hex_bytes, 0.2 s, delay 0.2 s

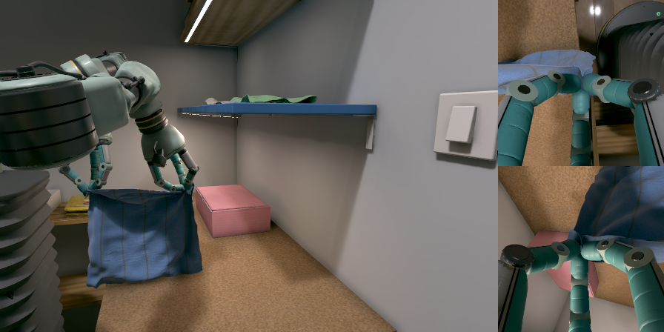R -149 166 692, 29 89 34, -91 14 40, 1, tips 0 -10 143, 6 5 143, -7 2 143. L -332 159 636, 9 97 -22, -75 -8 -65, 3, tips 0 10 144, 7 -5 143, -8 -5 143. Base. Camera 385, 0 17 99, 100 -1 0

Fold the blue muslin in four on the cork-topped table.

7B088B897800800800F0C8008008008008008008008008007407B3853800800800F07800800800800800800800800800800800800
